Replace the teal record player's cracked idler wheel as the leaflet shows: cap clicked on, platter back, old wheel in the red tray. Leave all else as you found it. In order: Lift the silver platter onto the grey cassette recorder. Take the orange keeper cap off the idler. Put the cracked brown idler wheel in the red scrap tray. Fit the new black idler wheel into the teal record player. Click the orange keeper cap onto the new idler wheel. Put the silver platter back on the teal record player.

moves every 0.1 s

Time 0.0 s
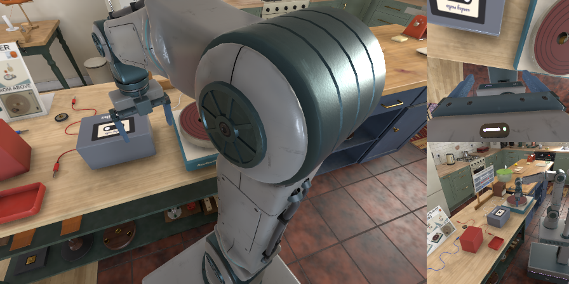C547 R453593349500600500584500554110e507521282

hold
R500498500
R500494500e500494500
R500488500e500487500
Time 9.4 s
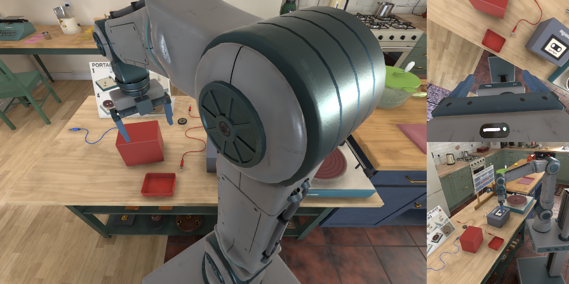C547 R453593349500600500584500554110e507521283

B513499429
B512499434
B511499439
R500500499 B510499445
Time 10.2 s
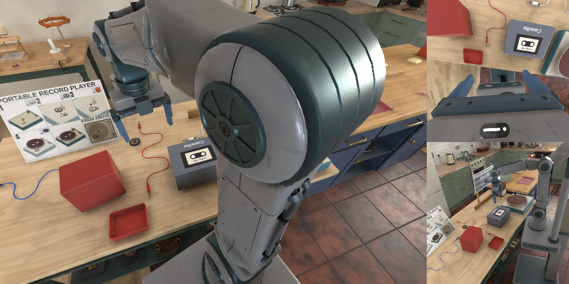C547 R453593349500600500584500554110e507521282

B504500477
R500499499 B503500484
R499500499 B502500490
hold
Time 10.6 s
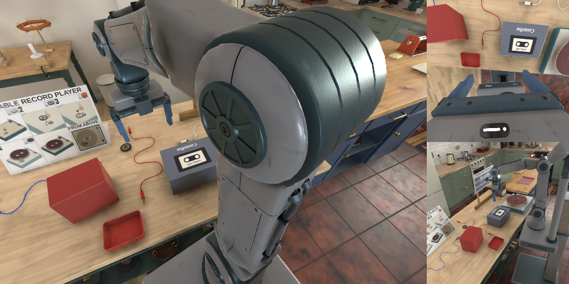C547 R453593349500600500584500554110e507521282

hold
hold
hold
R508503504500500500460
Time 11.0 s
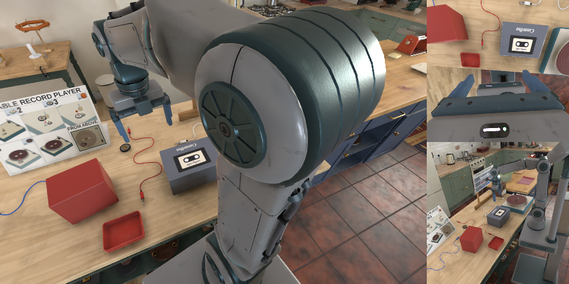C547 R453593349500600500584500554110e507521282

R517508508500501500460
R528513514500501500460
R536516519500502500485
R542519522
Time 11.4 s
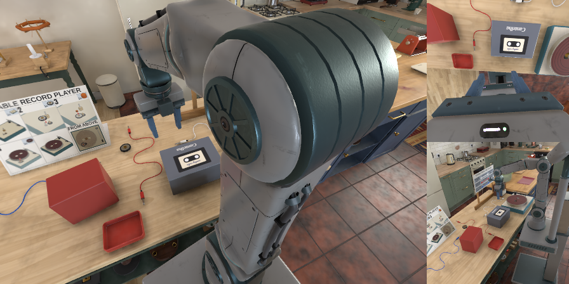C547 R466599356500600499586500552060e508521282

R545520522500502500500
R545520522
R545520523501502500500
R545521523501502499500
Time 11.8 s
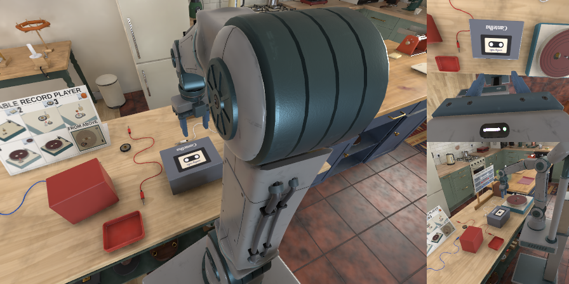C547 R485608365499600500587501550060e508521285

R545521523500502499500
R545520522500502499500
R545520523500502500500
R545520522501502500500
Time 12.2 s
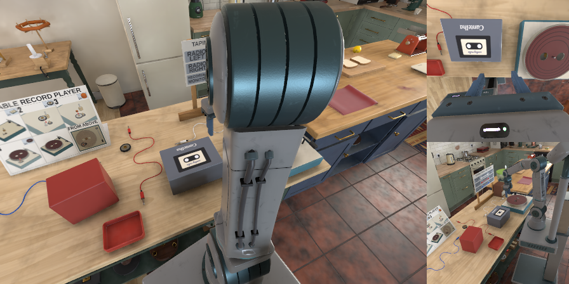C547 R502616373500600499588501547060e507522294

R545521523501502499500
R545521522500502499500
R545521522500502500500
R545520523501502500500
